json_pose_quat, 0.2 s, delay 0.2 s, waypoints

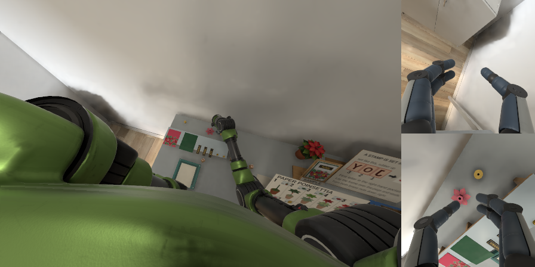R 545 38 118, 16 1 -99, -72 -69 -12, 29, tips 0 -24 145, 12 22 146, -12 23 147. L 221 639 202, 22 65 -73, 85 25 47, 46, tips 0 32 146, 12 -31 147, -12 -31 147. Base. Camera 91 19 953, 41 12 -90, 29 -96 0
{"right": {"position": [0.545, 0.038, 0.118], "rotation": [0.036, -0.915, 0.395, -0.074], "gripper": 0.029, "thumb": [0.000, -0.024, 0.145], "index": [0.012, 0.022, 0.146], "middle": [-0.012, 0.023, 0.147]}, "left": {"position": [0.221, 0.639, 0.202], "rotation": [0.089, -0.501, -0.784, -0.355], "gripper": 0.046, "thumb": [0.000, 0.032, 0.146], "index": [0.012, -0.031, 0.147], "middle": [-0.012, -0.031, 0.147]}, "base": [0.000, 0.000, 0.000]}

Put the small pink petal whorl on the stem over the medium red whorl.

{"right": {"position": [0.558, 0.086, 0.047], "rotation": [-0.014, -0.927, 0.375, 0.004], "gripper": 0.030, "middle": [-0.012, 0.022, 0.146]}, "left": {"rotation": [0.089, -0.501, -0.785, -0.354], "gripper": 0.047, "index": [0.012, -0.032, 0.147], "middle": [-0.012, -0.032, 0.147]}}
